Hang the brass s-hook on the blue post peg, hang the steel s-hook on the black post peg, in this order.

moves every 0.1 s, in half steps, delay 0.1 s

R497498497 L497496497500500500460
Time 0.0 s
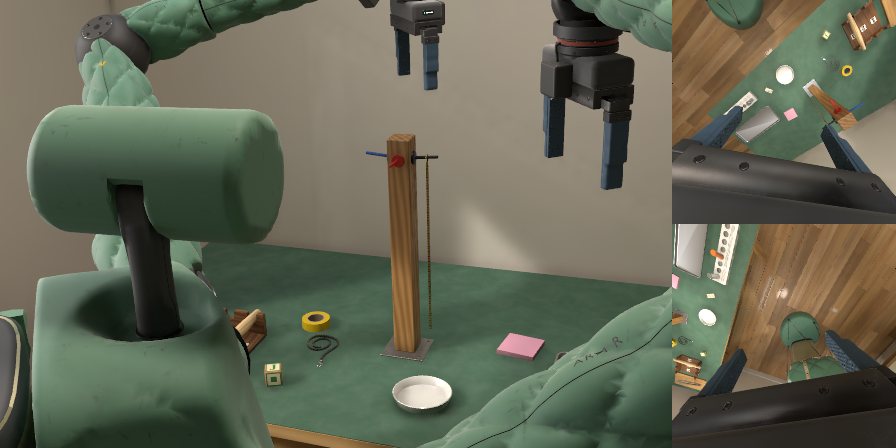C522 R563583482500600500527500404110e582547358 L529584607500600500473500596110e407563600

L499500501500498500460
L501506510500496500460
L504514523500482500460
L505522536500464500460
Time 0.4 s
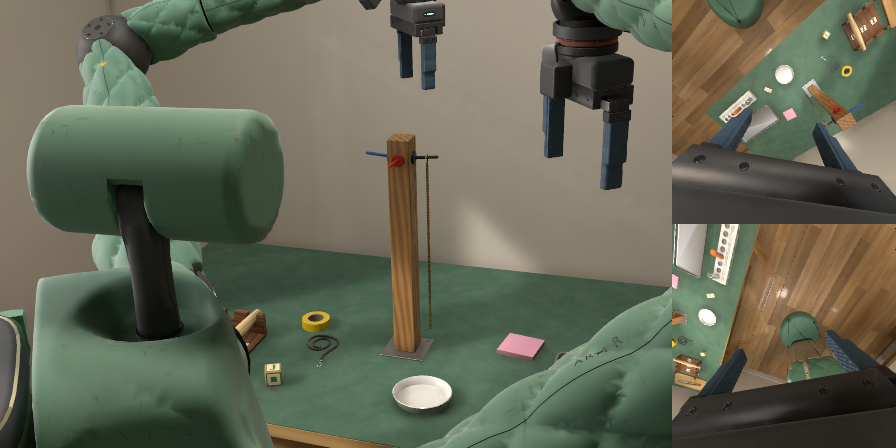C522 R563583482500600500527500404110e582547358 L529585608500600500472500596085e407563600

L507524542500448500463
L506524540501438499500
L506520537501434499500
L505520533501436499500
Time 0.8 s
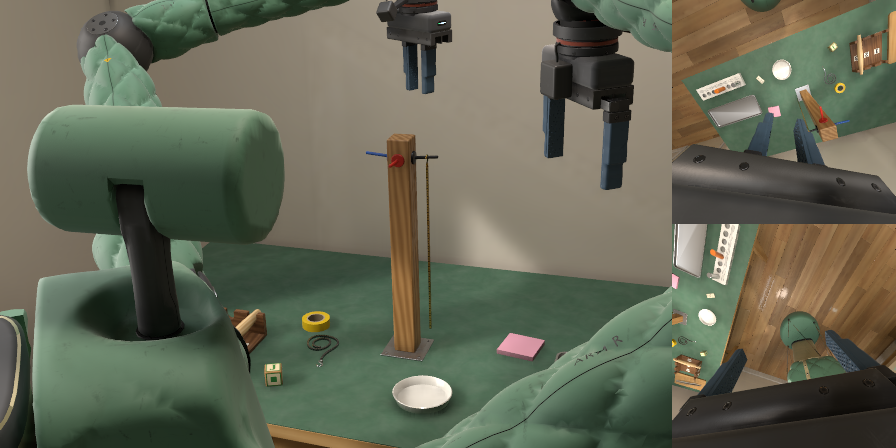C522 R563583482500600500527500404110e582547358 L531591618500600500437500578030e408562600

L505520533500436500500
L505520536500436500500
L506520537500436500500
L508522536500436500500
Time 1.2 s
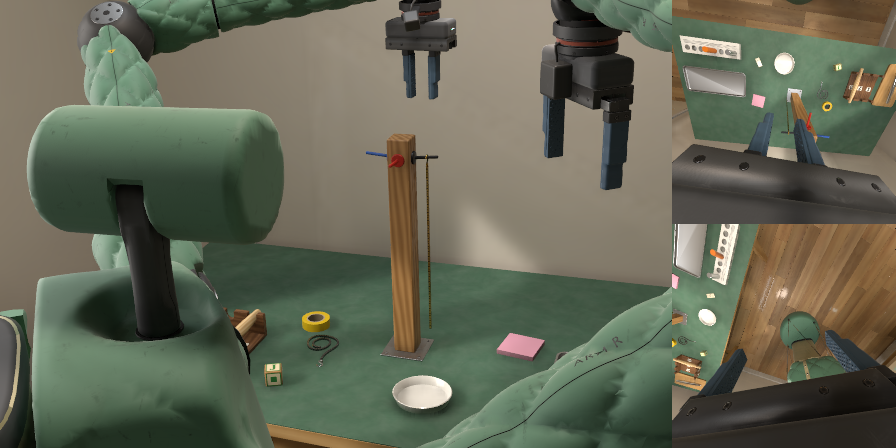C522 R563583482500600500527500404110e582547358 L533596625500600500409500542030e409558598

L506520534501436499500
L505520533503438500500e530472489
L504520534501436499500e536472489
L506520534500436500500
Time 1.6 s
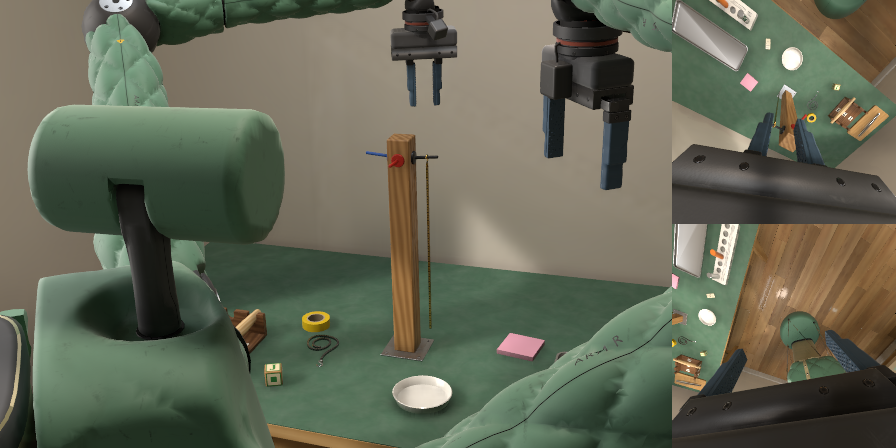C522 R563583482500600500527500404110e582547358 L535601634500600500400500497030e412553596

L506520534500436500500
L506522537501436499500
L505522536501436499500
L504522534500436500500
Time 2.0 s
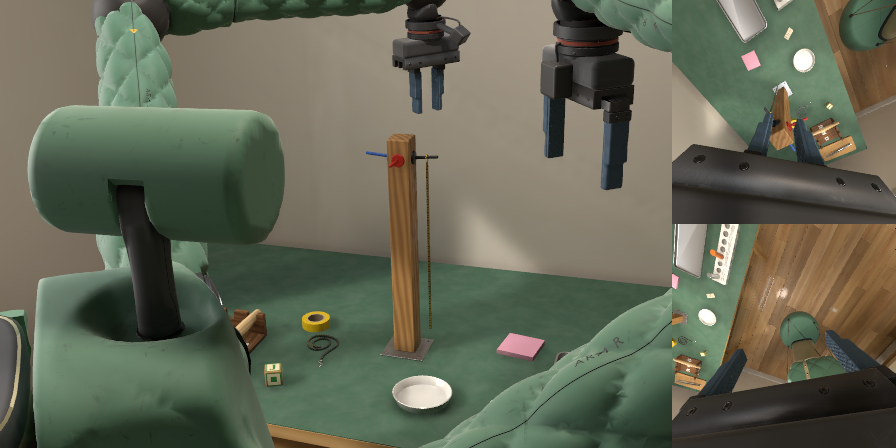C522 R563583482500600500527500404110e582547358 L536606641500600500411500454030e417548593

L504524531500436500500
L503528527501438499500e547482496
L501536526503438500500e546486497
L501542526503444500500e545494503
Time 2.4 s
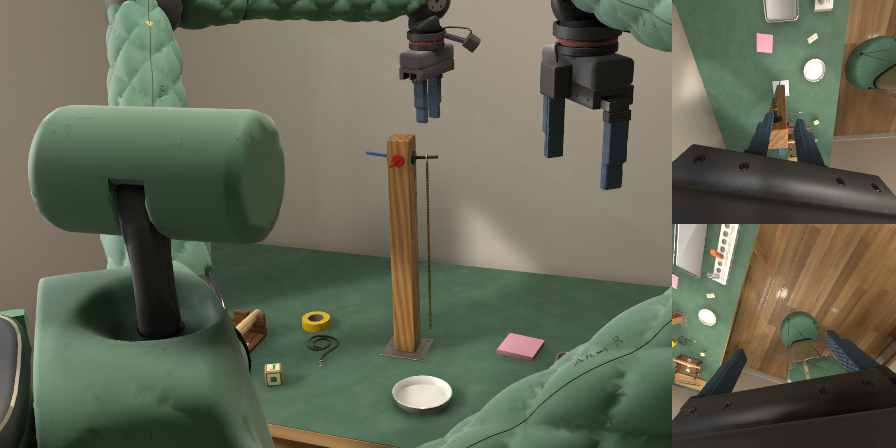C522 R563583482500600500527500404110e582547358 L537613649500600500441500419030e423545591

L497554521500460500500e536510513
L493562517500480500500e527520519
L492554509
L494536502501498499500
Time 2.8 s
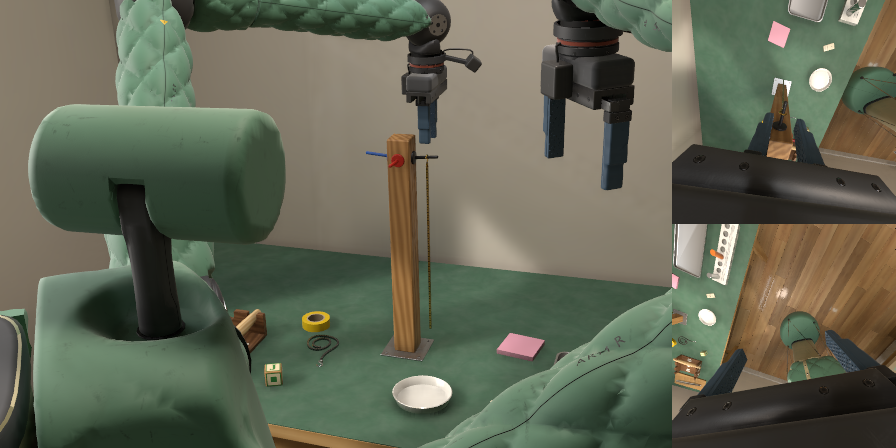C522 R563583482500600500527500404110e582547358 L537625653500600500462500407030e427544592

L495514497
L496502493
hold
hold
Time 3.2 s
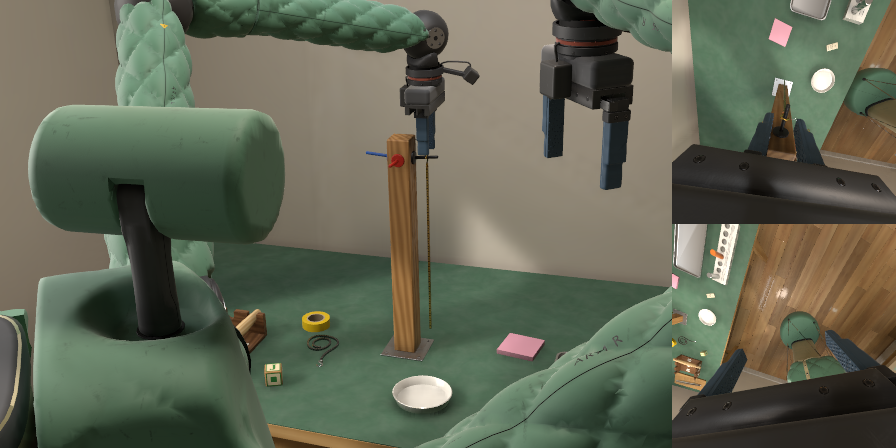C522 R563583482500600500527500404110e582547358 L537629653500600500463500407030e426546593

L499496499
hold
hold
L496494496
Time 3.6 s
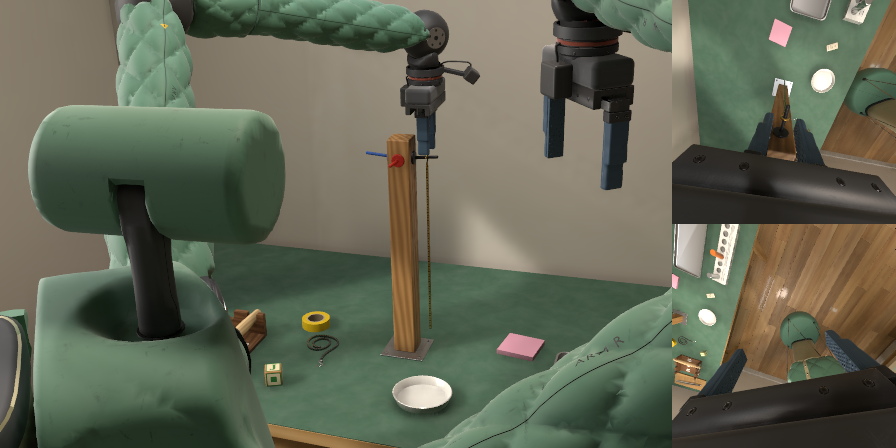C522 R563583482500600500527500404110e582547358 L537629653500600500463500407030e427546593

L496492496
L496492496
hold
hold
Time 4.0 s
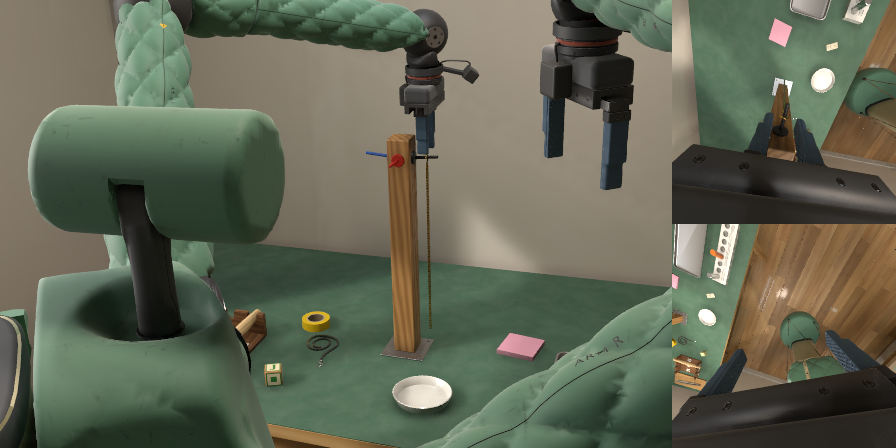C522 R563583482500600500527500404110e582547358 L536628653500600500463500407030e426546593

L500504497500500500494
L499512496
L499522496
L499524496
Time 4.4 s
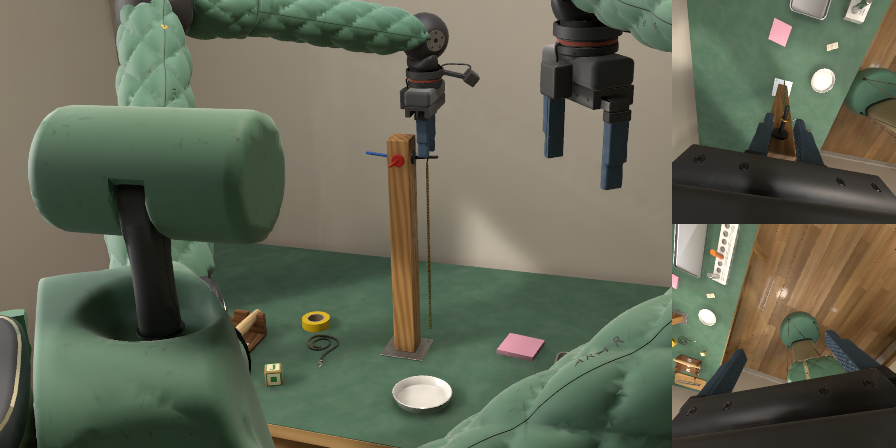C522 R563583482500600500527500404110e582547358 L537630653500600500463500407024e426547594

L499522496
L499518496
hold
hold
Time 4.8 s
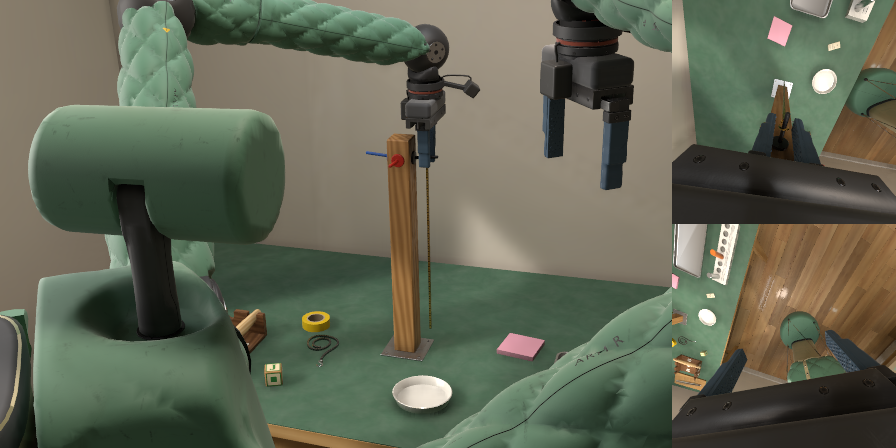C522 R563583482500600500527500404110e582547358 L537635653500600500463500407024e427548595

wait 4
L499496496
hold
hold
hold
L497496497500500500497
hold
hold
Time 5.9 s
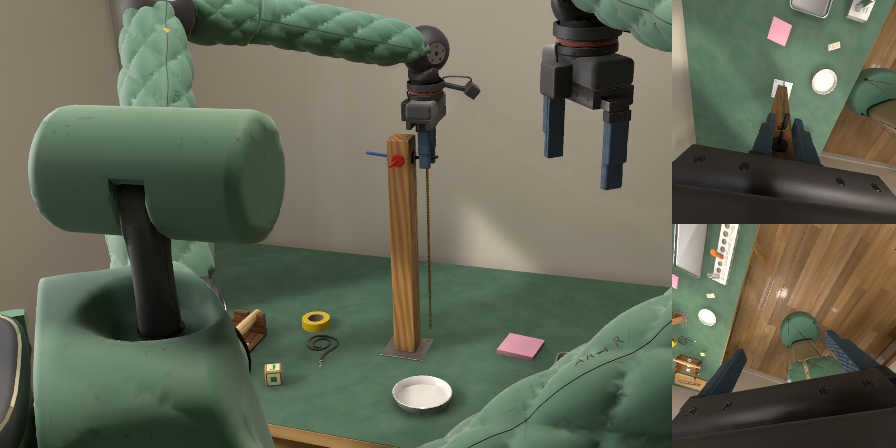C522 R563583482500600500527500404110e582547358 L537635653500600500463500407024e427548595

L497496497500500500497
hold
L499494496500500500497
hold
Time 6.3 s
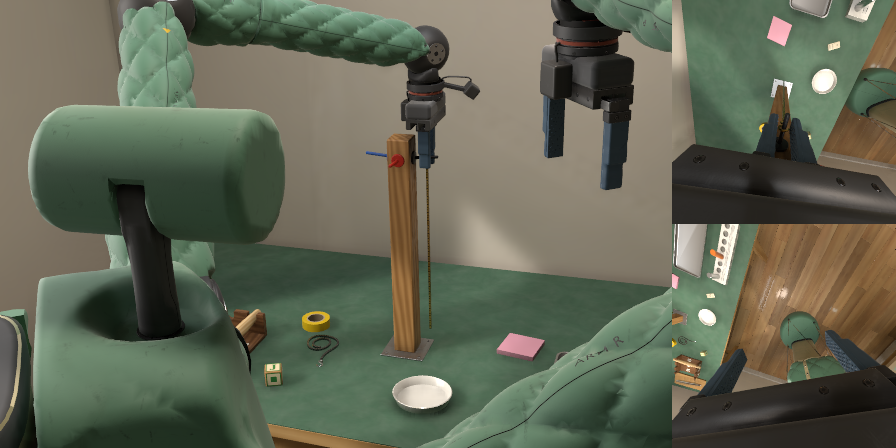C522 R563583482500600500527500404110e582547358 L537636653500600500463500407018e427549595

L497496497500500500497
hold
hold
hold
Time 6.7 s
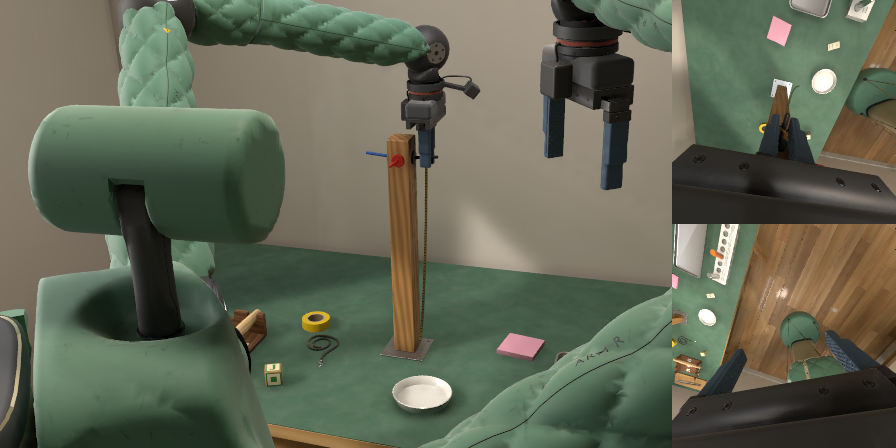C522 R563583482500600500527500404110e582547358 L537635653500600500463500407013e427549595

hold
L499496496501500499497
hold
hold
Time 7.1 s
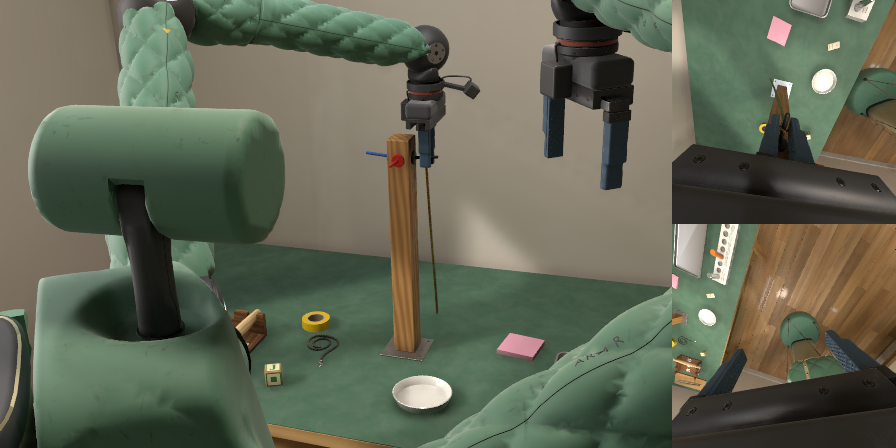C522 R563583482500600500527500404110e582547358 L537635653500600500463500407013e427549595

hold
hold
hold
hold
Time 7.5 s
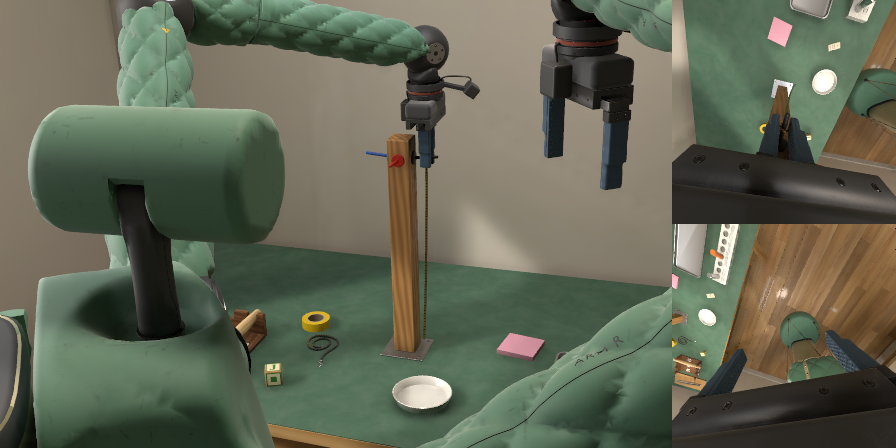C522 R563583482500600500527500404110e582547358 L537635653500600500463501407013e427549595

L497496497
hold
hold
hold
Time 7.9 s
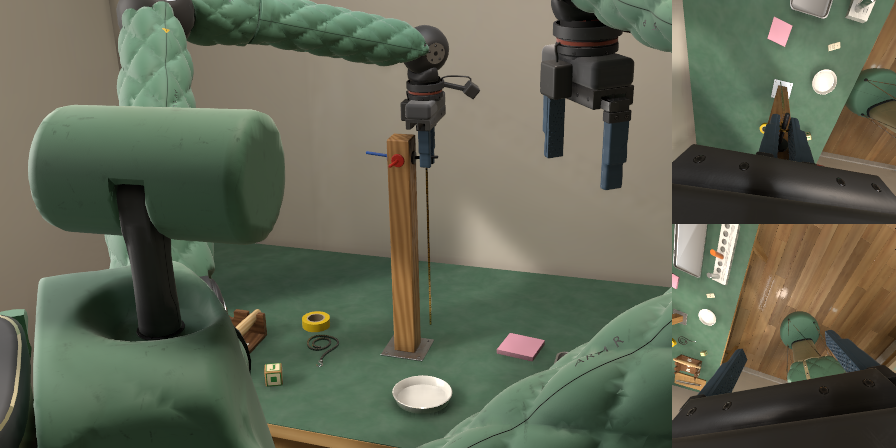C522 R563583482500600500527500404110e582547358 L537635653500600500463500407013e426549595

hold
hold
hold
hold
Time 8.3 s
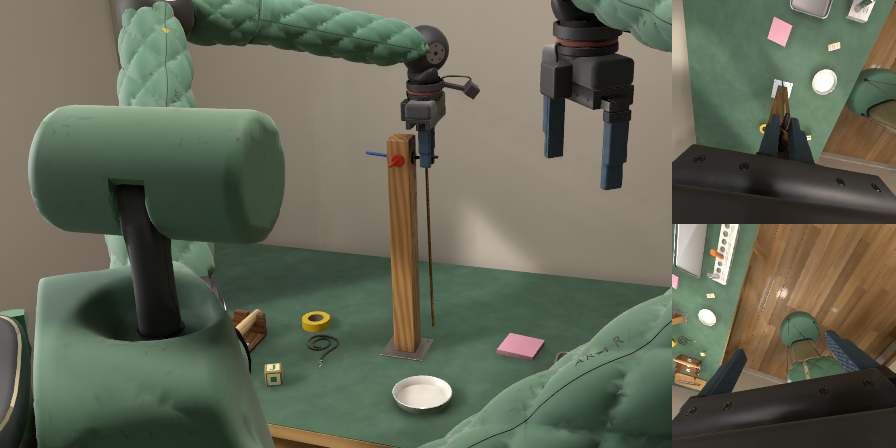C522 R563583482500600500527500404110e582547358 L537635653500600500463500407013e426549595

hold
hold
L504496496
L510494494
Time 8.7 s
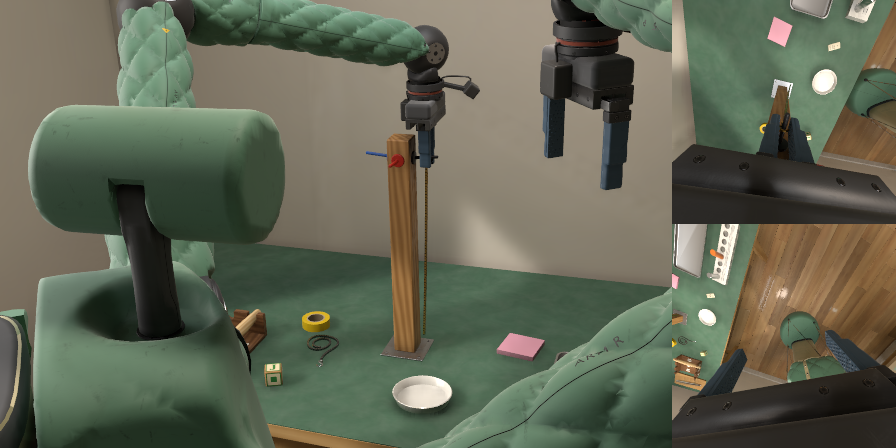C522 R563583482500600500527500404110e582547358 L537635653500600500463500407013e426549595

L519492488
L526492485e547498504
L532492485
L535492485
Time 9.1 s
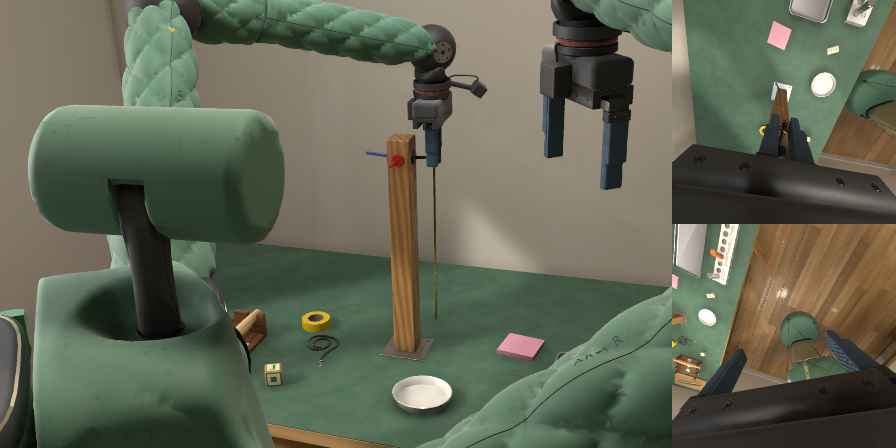C522 R563583482500600500527500404110e582547358 L541635652500600500463500407013e430548595

L531492496
L525494510
L518496529
L512498543
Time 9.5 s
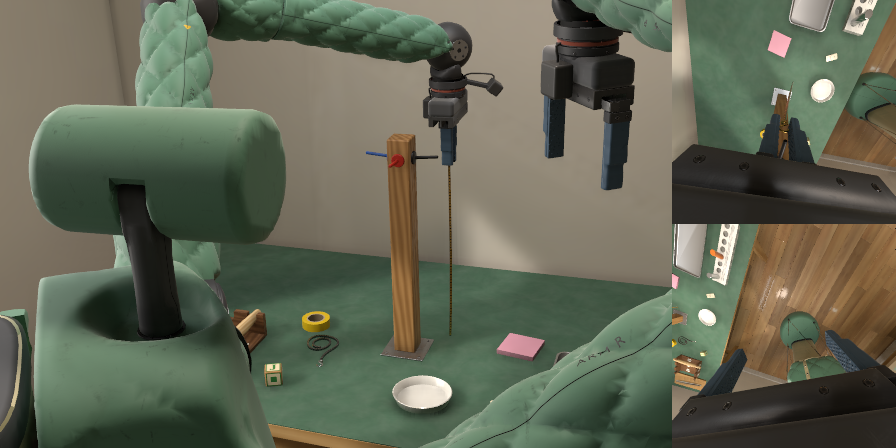C522 R563583482500600500527500404110e582547358 L548634651500600500463500407013e436547595

L502498557
L492496563
L475496559e524528518
L457496554e509524516
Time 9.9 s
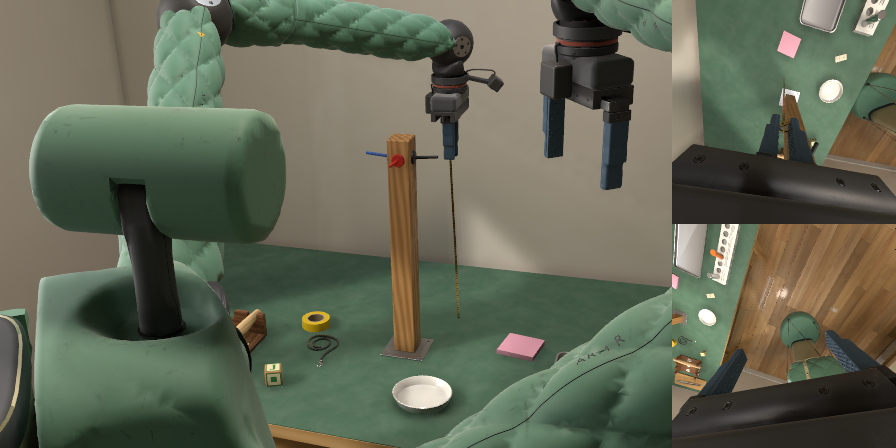C522 R563583482500600500527500404110e582547358 L549635663500600500463500407013e441552599

L437494543500502500500
L421494538
L416494532
L413496532
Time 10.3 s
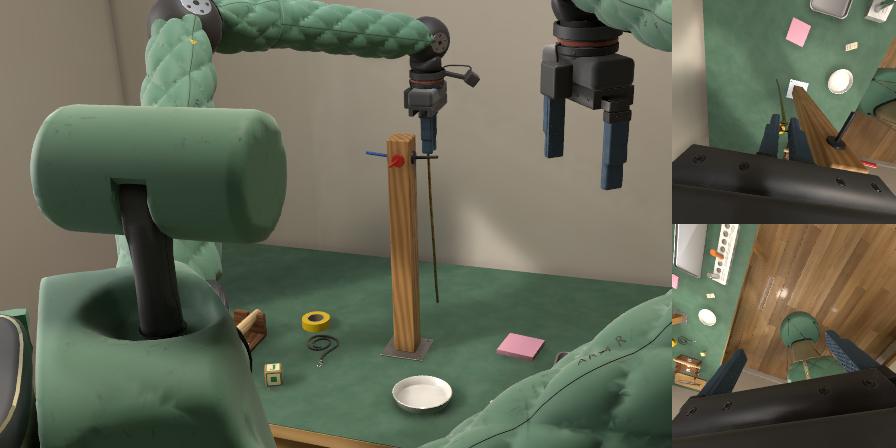C522 R563583482500600500527500404110e582547358 L538635673500600500462500407013e434555600

L416496526e464514505
L418496519
L420492504
L429494486
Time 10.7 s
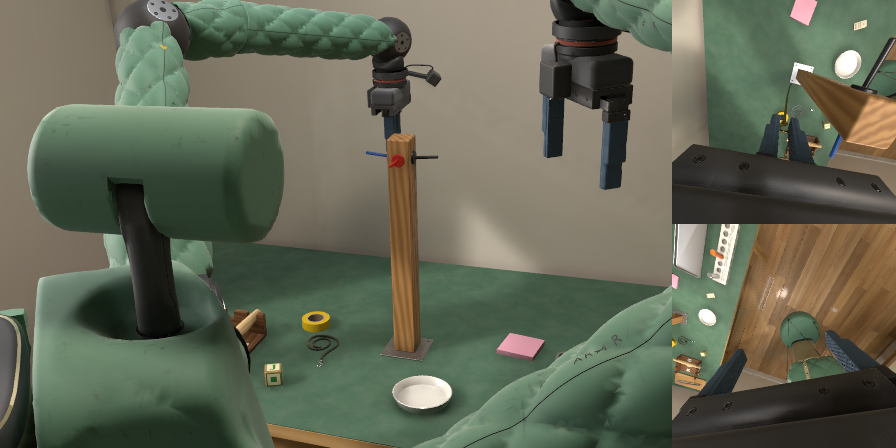C522 R563583482500600500527500404110e582547358 L520635679501600500462500407013e421557600

L437492468
L446492454e464486481
L460492450
L474494453
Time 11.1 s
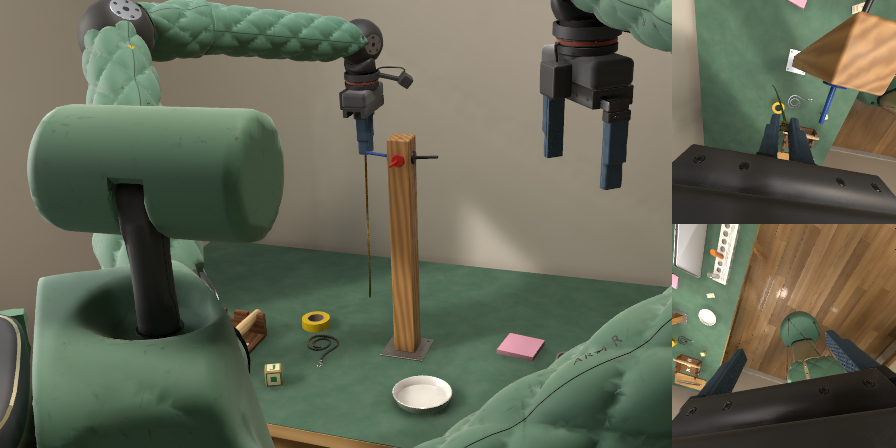C522 R563583482500600500527500404110e582547358 L507634675501600500462500407013e409555596

L492498461
R500498497 L507498469
L513498478
L509498486
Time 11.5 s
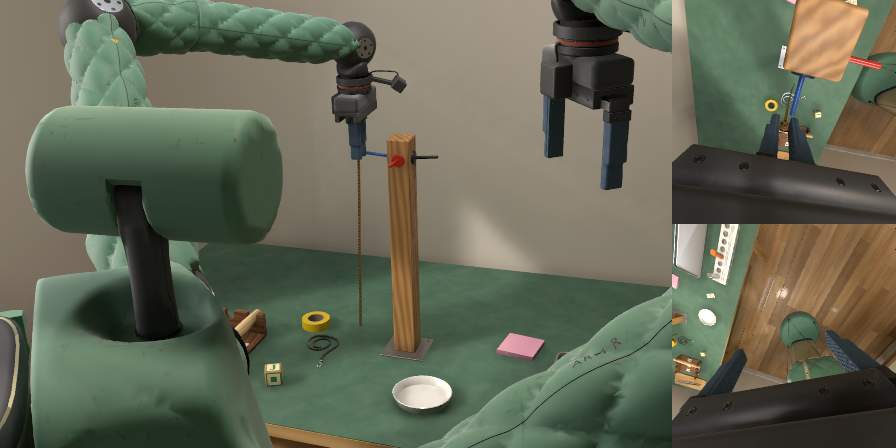C522 R563583482500600500527500404110e582547358 L505634668500600500462500407013e405552592

L505496493
R496496496
hold
hold
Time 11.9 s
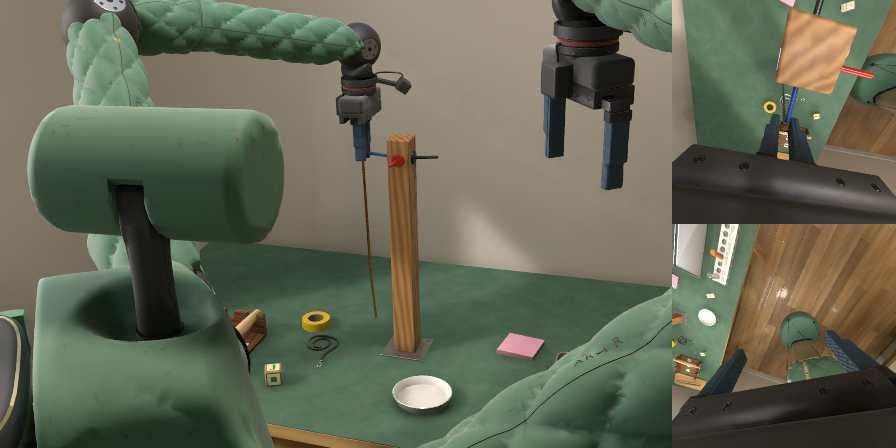C522 R563583482500600500527500404110e582547358 L507635666500600500462500407013e405552592

L497496497
hold
hold
hold
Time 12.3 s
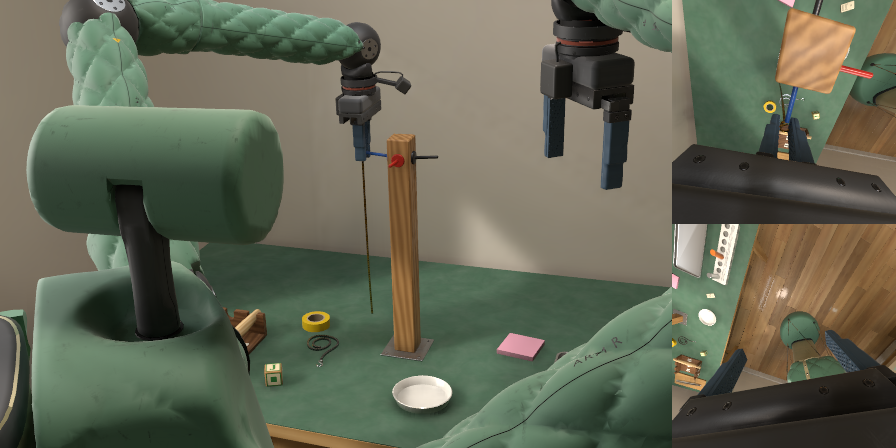C522 R563583482500600500527500404110e582547358 L507634666500600500462500407013e405552592

hold
hold
hold
hold
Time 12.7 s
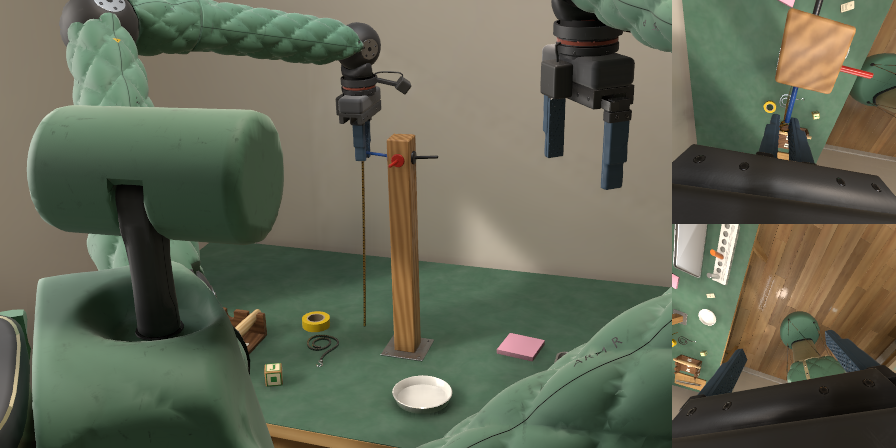C522 R563583482500600500527500404110e582547358 L507634666500600500462500407013e405552592

hold
hold
hold
L500496494
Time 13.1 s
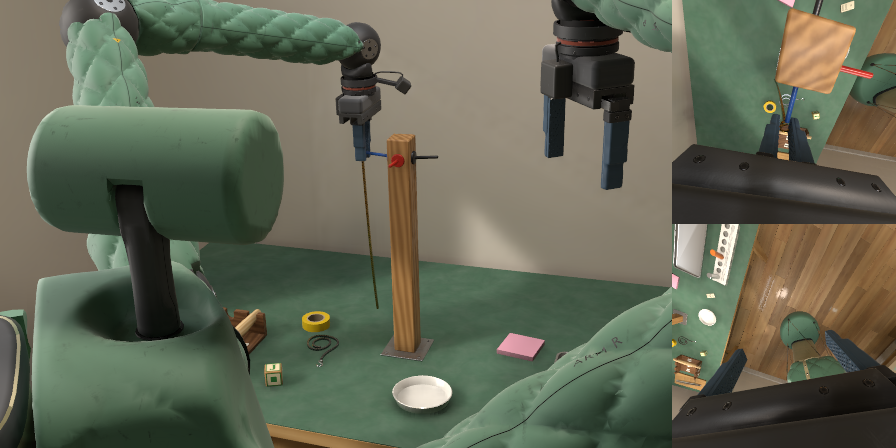C522 R563583482500600500527500404110e582547358 L507634666500600500462500407013e405552592

L502496490
hold
L500496494
hold
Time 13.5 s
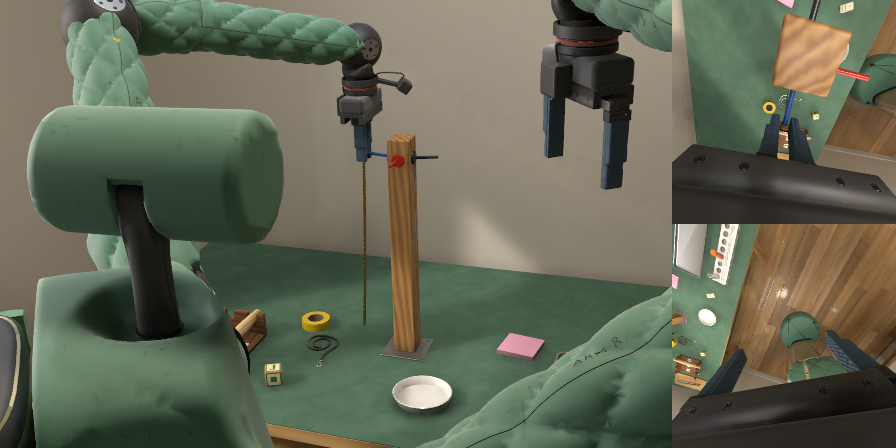C522 R563583482500600500527500404110e582547358 L507635665500600500462500407013e405552592

hold
L497496497
hold
hold
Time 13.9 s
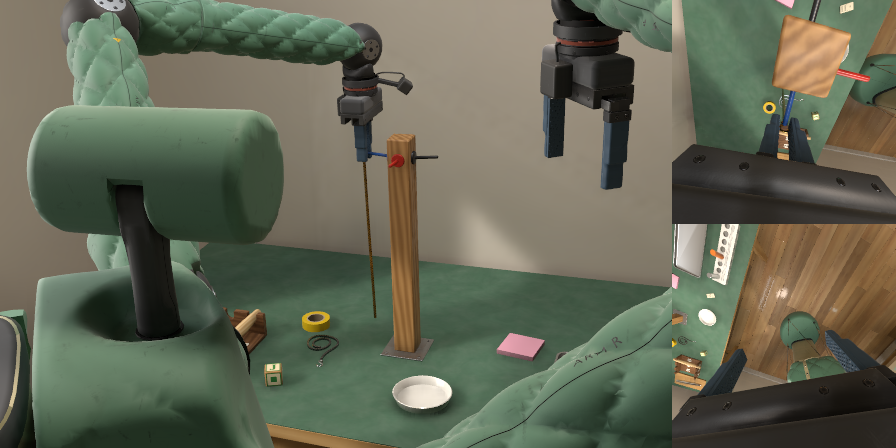C522 R563583482500600500527500404110e582547358 L507635665500600500462500407013e405552592

L502496496
L506496492
L510498491
L515498490
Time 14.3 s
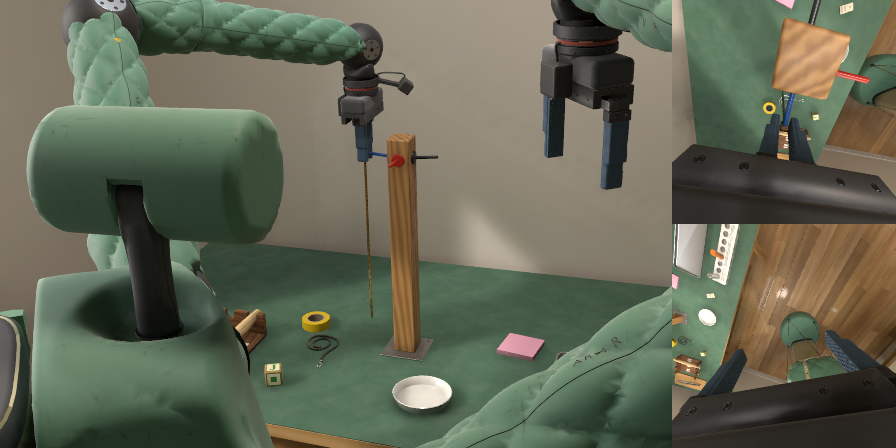C522 R563583482500600500527500404110e582547358 L508635665500600500462500407013e406552592

L519498488
L521498487
L518498490
L512500492
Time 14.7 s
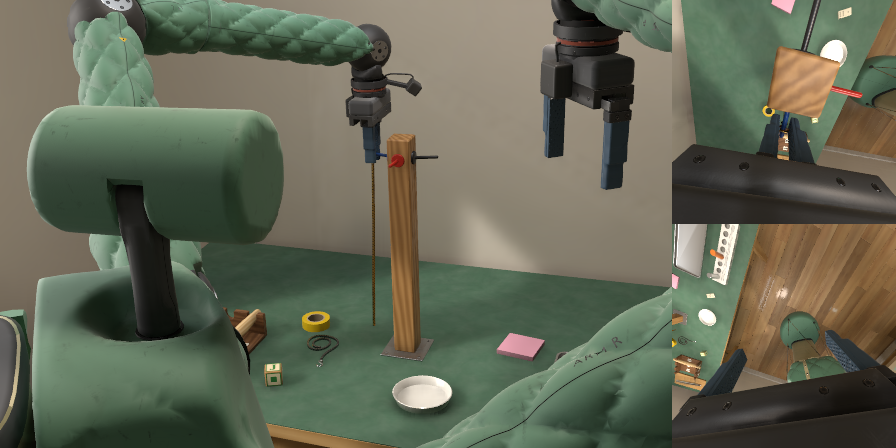C522 R563583482500600500527500404110e582547358 L512635663500600500462500407013e408552593

L505498493
hold
hold
hold
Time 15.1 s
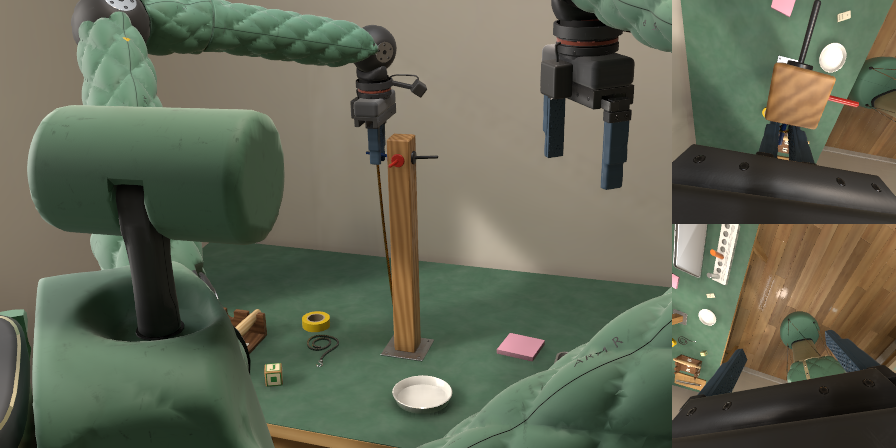C522 R563583482500600500527500404110e582547358 L514636662500600500462500407013e409552594

hold
hold
hold
hold
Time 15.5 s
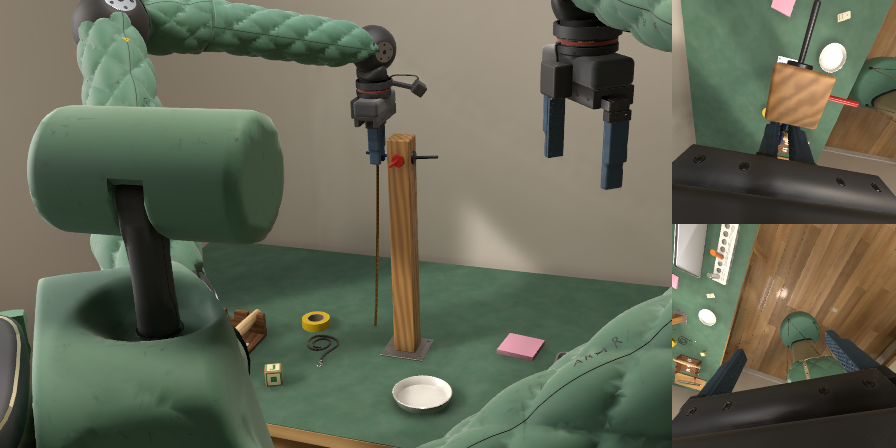C522 R563583482500600500527500404110e582547358 L514636662500600500462500407013e409552594

hold
hold
hold
hold
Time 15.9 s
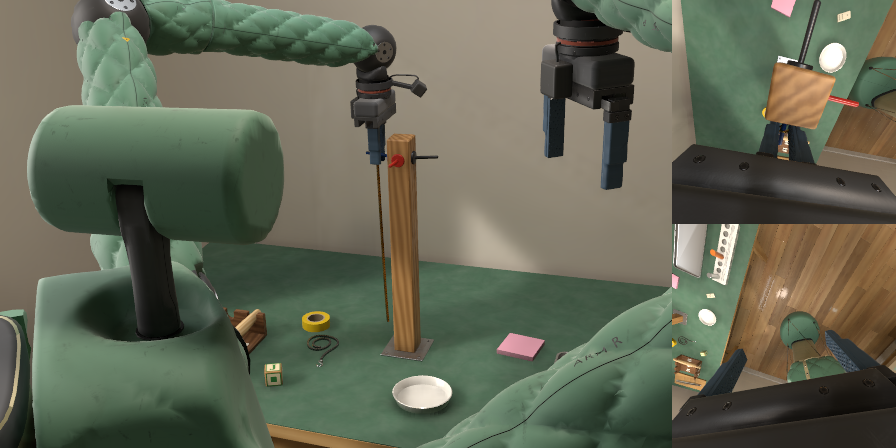C522 R563583482500600500527500404110e582547358 L514636662500600500462500407013e409552594

hold
hold
hold
hold
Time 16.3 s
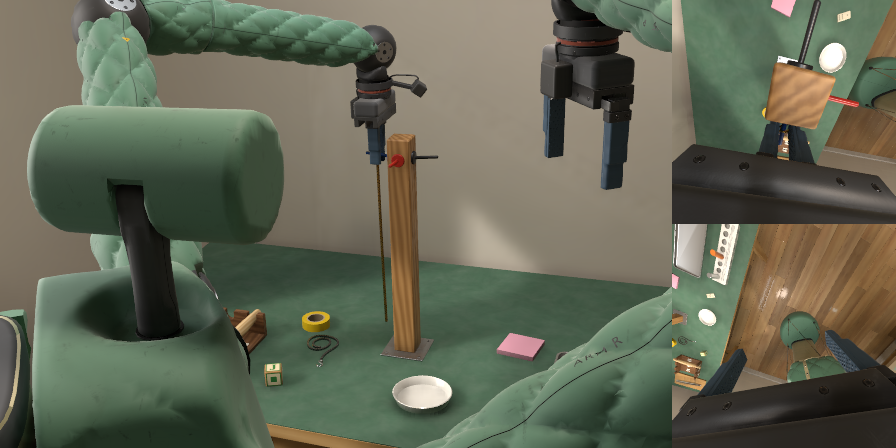C522 R563583482500600500527500404110e582547358 L514636662500600500462500407013e409552594

hold
hold
hold
hold
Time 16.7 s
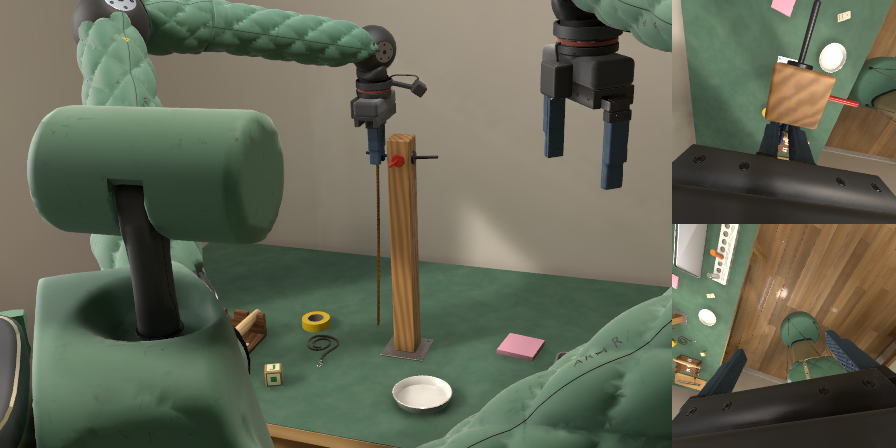C522 R563583482500600500527500404110e582547358 L514636662500600500462500407013e409552594

hold
hold
hold
hold
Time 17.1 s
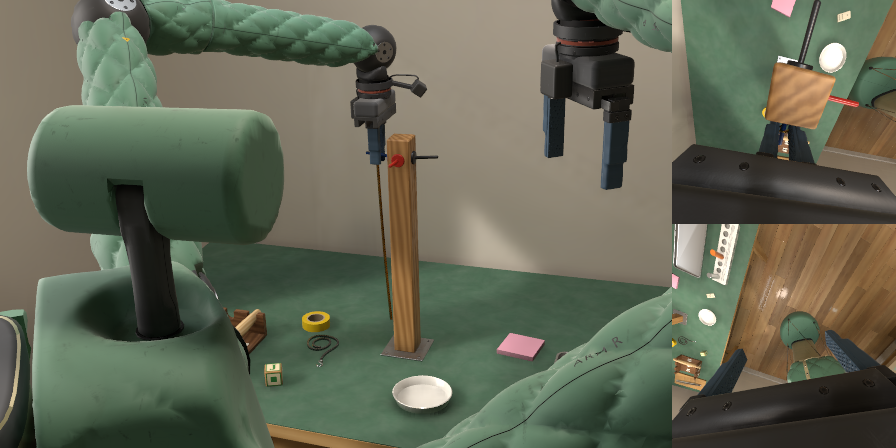C522 R563583482500600500527500404110e582547358 L514636662500600500462500407013e409552594

hold
hold
hold
hold
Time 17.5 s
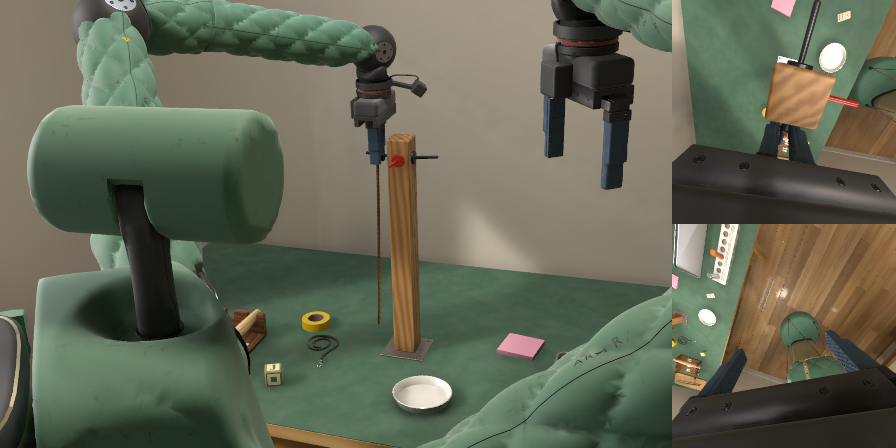C522 R563583482500600500527500404110e582547358 L514636662500600500462500407013e409552594

hold
hold
hold
hold
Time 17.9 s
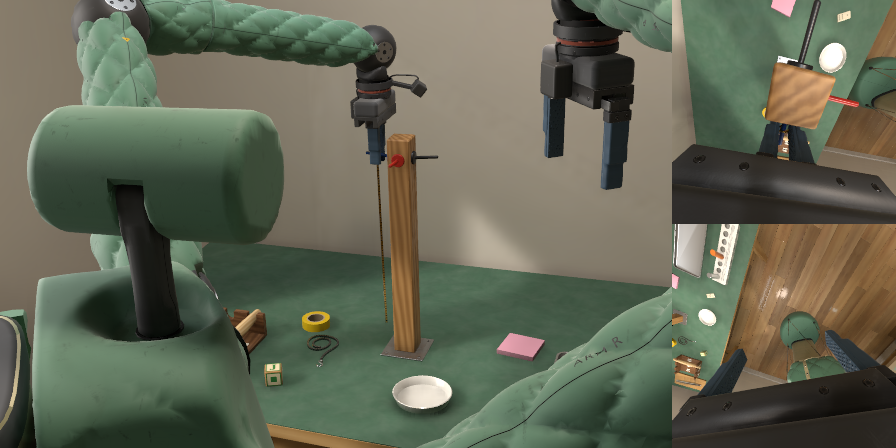C522 R563583482500600500527500404110e582547358 L514636662500600500462500407013e409552594

hold
hold
hold
hold
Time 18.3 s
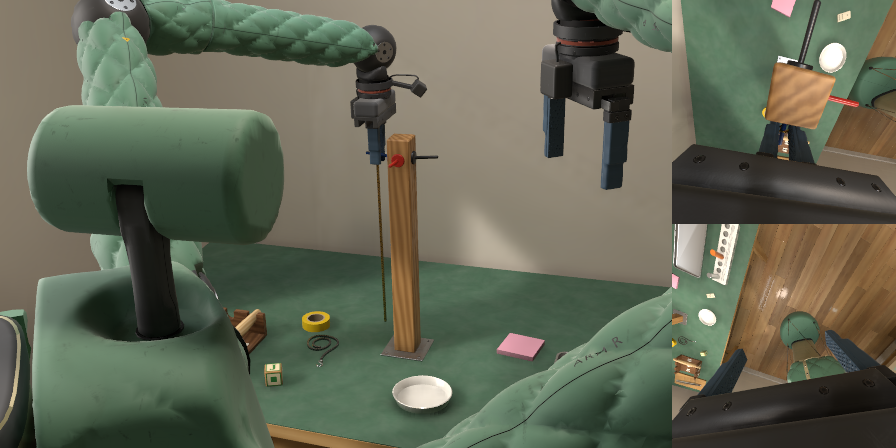C522 R563583482500600500527500404110e582547358 L514636662500600500462500407013e409552594

hold
hold
hold
hold
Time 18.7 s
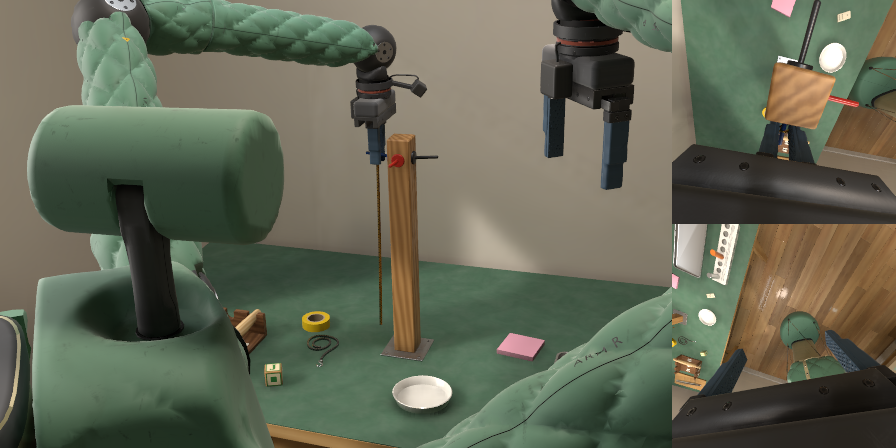C522 R563583482500600500527500404110e582547358 L514636662500600500462500407013e409552594

hold
hold
hold
hold
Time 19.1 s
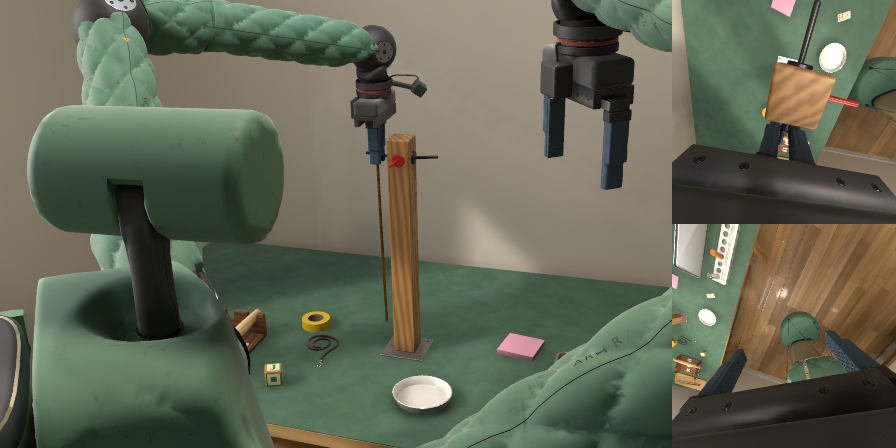C522 R563583482500600500527500404110e582547358 L514636662500600500462500407013e409552594

hold
hold
hold
L497496497500500500517
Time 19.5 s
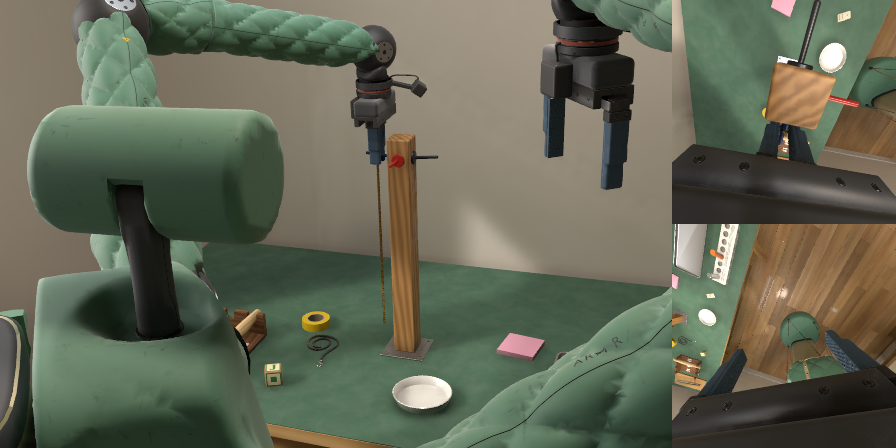C522 R563583482500600500527500404110e582547358 L514636662500600500462500407013e409552594

hold
hold
hold
hold
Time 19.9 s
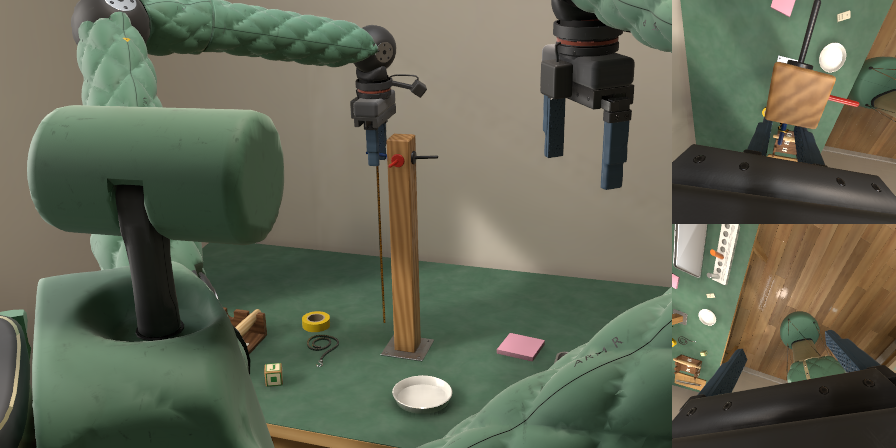C522 R563583482500600500527500404110e582547358 L514636662500600500462500407030e409552594

hold
L499488496
L497476497
L495458497e517490498
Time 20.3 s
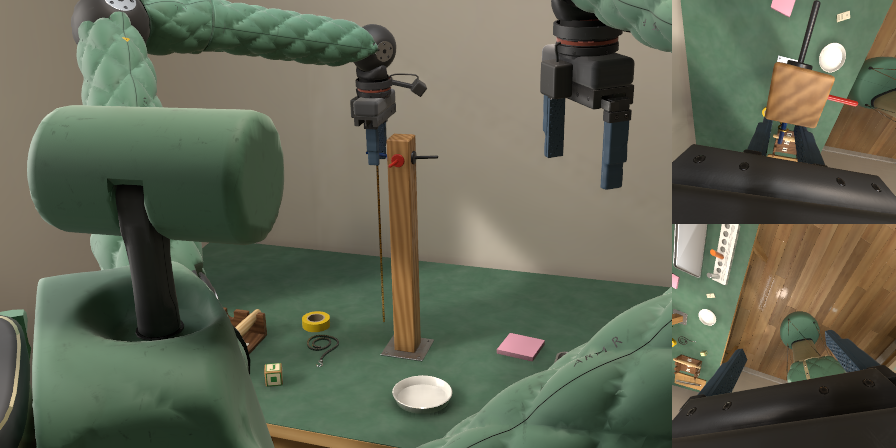C522 R563583482500600500527500404110e582547358 L514635662500600500462500407030e409552594

L489444497
L473440494
L455450489500502500500
L432470483500510500500
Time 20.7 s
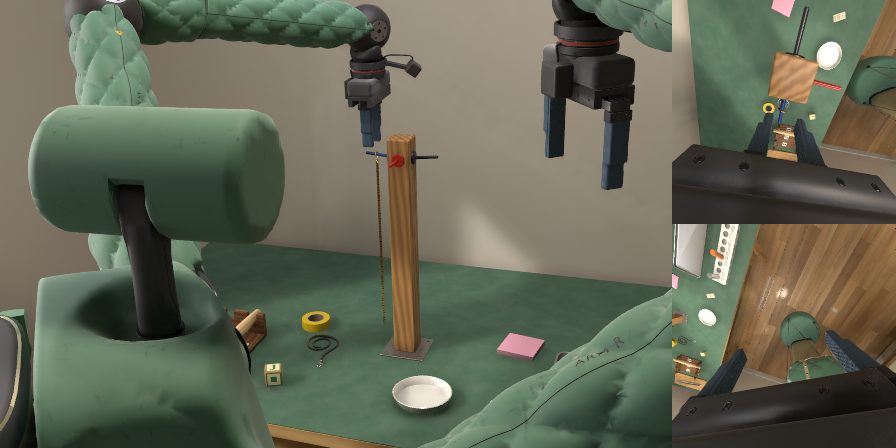C522 R563583482500600500527500404110e582547358 L510625662500600500462500407030e407548590

L413488478500518500500
L408514475500524500500e436512482
L414536475501530501500
L435562475500536503500
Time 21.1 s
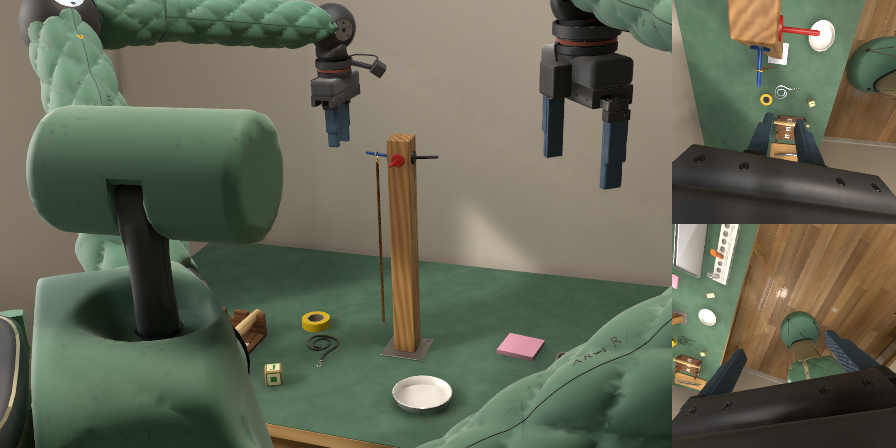C522 R563583482500600500527500404110e582547358 L493625658500600500450500413030e393548585

L456584478499538501500
L473600481499540501500
L482606486500540500500
L488604484500538500500e500546533
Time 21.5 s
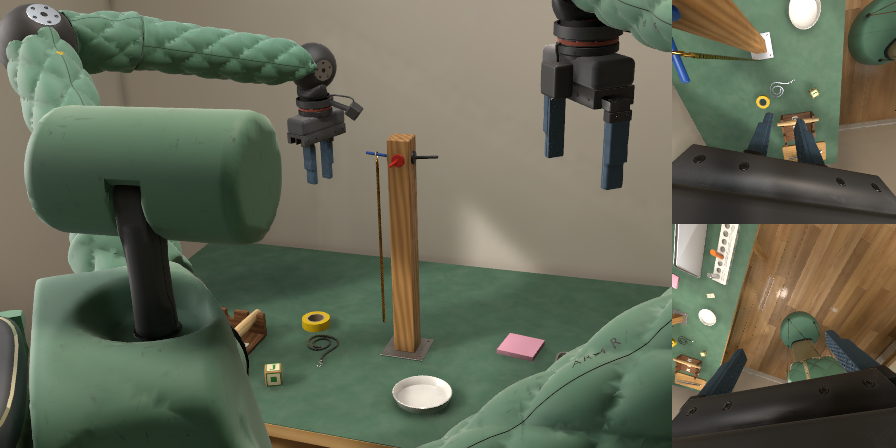C522 R563583482500600500527500404110e582547358 L485641655500600500431500428030e383556585

L487608482500540500500e504544531
L488604484501540499500
L488606484501540499500
L488606484501540501500
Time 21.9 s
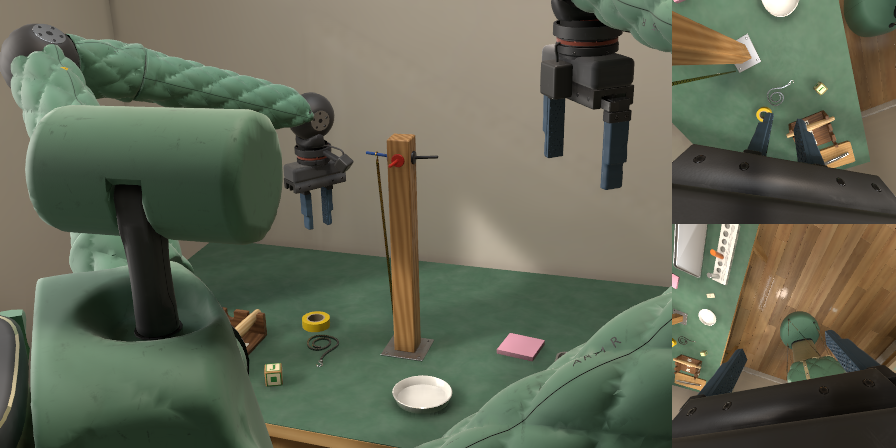C522 R563583482500600500527500404110e582547358 L483666652500600500412500453030e381563589

L490606485501540501500
L490606485500540500500
L490606485500538500500
L490606485500538500500
